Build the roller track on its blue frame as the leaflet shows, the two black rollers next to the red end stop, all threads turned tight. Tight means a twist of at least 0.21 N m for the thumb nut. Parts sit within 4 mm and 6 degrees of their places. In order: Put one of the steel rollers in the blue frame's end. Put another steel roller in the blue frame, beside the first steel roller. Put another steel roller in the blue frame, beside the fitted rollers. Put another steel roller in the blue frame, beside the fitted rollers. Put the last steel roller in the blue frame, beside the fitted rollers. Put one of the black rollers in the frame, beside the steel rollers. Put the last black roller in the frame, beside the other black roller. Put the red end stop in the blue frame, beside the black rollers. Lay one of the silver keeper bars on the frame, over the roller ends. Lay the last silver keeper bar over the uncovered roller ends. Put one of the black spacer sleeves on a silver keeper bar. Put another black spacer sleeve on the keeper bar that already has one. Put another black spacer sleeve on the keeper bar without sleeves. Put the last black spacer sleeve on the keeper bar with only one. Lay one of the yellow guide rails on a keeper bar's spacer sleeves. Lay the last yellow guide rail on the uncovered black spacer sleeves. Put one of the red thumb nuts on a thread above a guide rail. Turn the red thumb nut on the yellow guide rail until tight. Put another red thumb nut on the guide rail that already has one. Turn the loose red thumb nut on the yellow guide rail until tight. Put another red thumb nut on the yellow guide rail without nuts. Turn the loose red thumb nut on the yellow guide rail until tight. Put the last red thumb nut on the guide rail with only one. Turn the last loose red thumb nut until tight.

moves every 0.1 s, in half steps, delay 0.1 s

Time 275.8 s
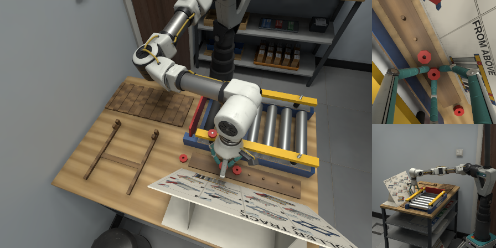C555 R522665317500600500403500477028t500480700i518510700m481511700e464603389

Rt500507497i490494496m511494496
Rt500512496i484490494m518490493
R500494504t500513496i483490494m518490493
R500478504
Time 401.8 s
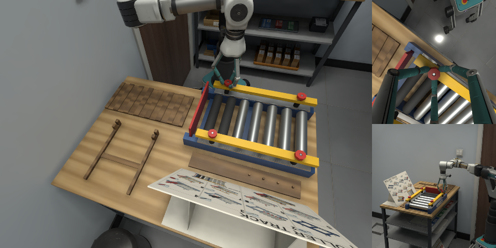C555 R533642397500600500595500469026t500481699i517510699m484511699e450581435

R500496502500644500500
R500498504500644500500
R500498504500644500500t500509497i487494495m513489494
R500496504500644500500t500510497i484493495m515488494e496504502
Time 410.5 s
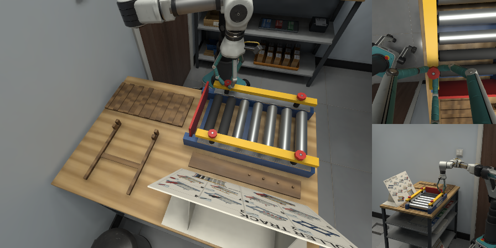C555 R533642397500600500418500443024t500480698i517506699m487512699e450581435

R502496504500540500500i473490489m516476490
R502496502500528500500
R502494502500524500500i472491489m514475491
R502496504500498500500
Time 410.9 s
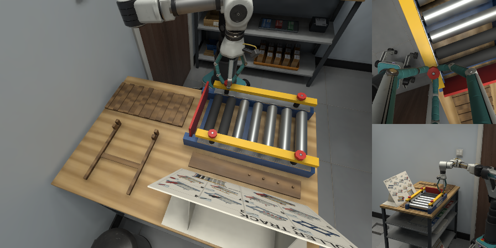C555 R533642397500600500406500466024t500480698i518505699m488512698e450581435

Ri472492489m514474491
hold
Rt501520494m514473490
hold
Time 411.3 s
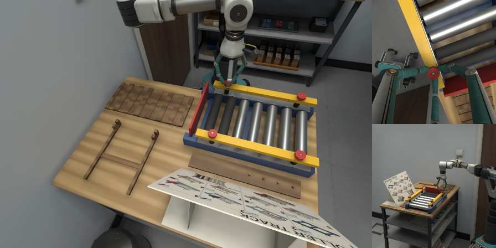C555 R533642397500600500406500465024t500480698i517506699m487512699e450581435

Rt501517495i476492491m513478492
Rt500507498i490497497m506491497
Rt500499500i500501500m500501500
Rt500499500i501501500m499500500
R500498502t500498500i501501500m498500500
R500498502t500498500i501501500m497499500
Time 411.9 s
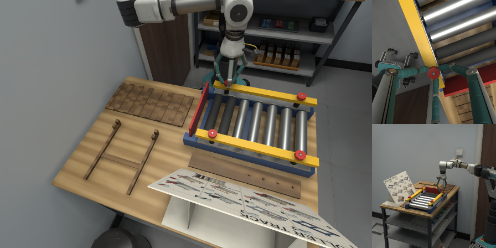C555 R533642397500600500406500465029t500478699i520508699m486514699e450581435

Rt500496500i503502500m495501500
Rt500495500i504504500m492501500
Rt500497500i503504500
Ri501503500
R500496504i500502500
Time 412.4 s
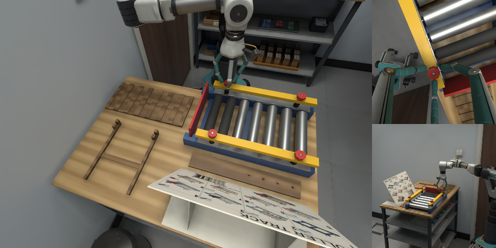C555 R533642397500600500406500465040t500473699i523511699m478514699e450581435

R500480504t500500501m499499500
R500458504
R503426506
R505400512
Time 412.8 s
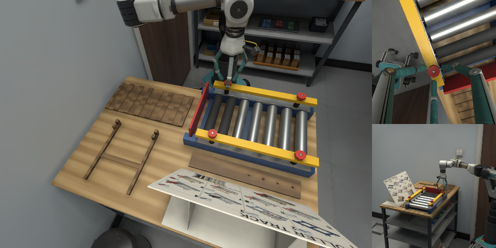C555 R533638397500600500406500465041t500473700i523513699m476514699e450581435

R508382523
R511378531
R509402531
R508436525
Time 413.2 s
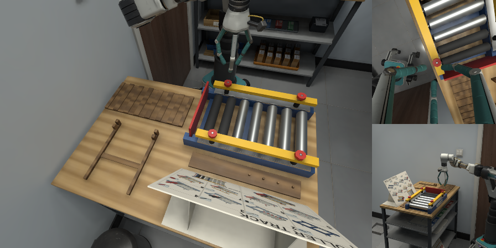C555 R534619400501600500406500465041t500473700i523513699m476513699e453580431

R505462516
R503472512
R503474510
R505474512
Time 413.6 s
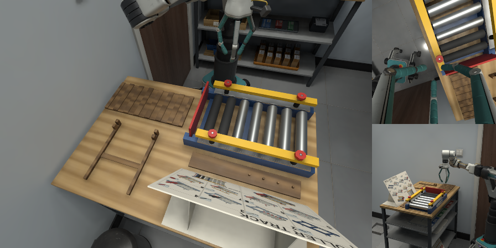C555 R535612403500600500406500465041t500473700i523513699m476513699e456579428

hold
R503488506
hold
hold
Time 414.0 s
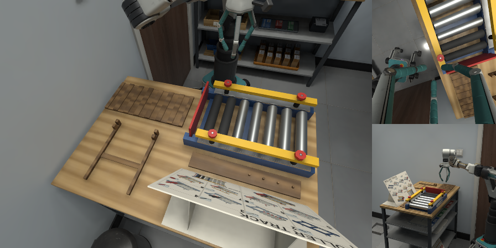C555 R535609404500600500406500465041t500473700i523513699m476513699e457578427

hold
hold
hold
R500498504
R498496504
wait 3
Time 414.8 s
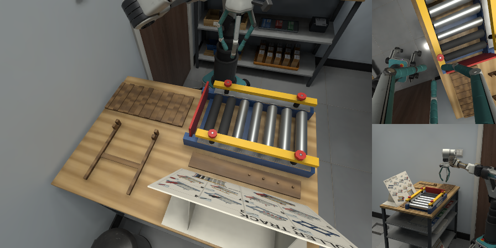C555 R535609404500600500406500465041t500473700i523513699m476513699e457578427

hold
hold
hold
hold
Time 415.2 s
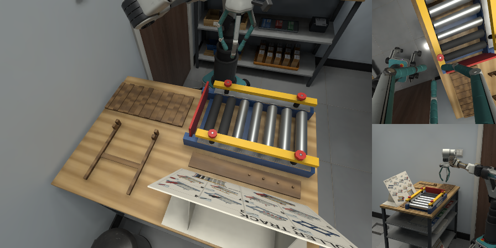C555 R535609404500600500406500465041t500473700i523513699m476513699e457578427

hold
hold
hold
hold
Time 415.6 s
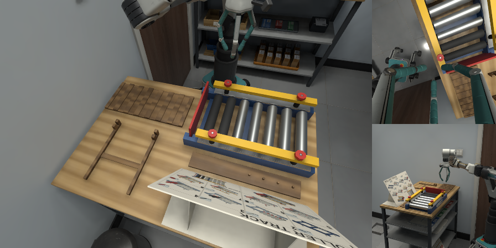C555 R535609404500600500406500465041t500473700i523513699m476513699e457578427

done
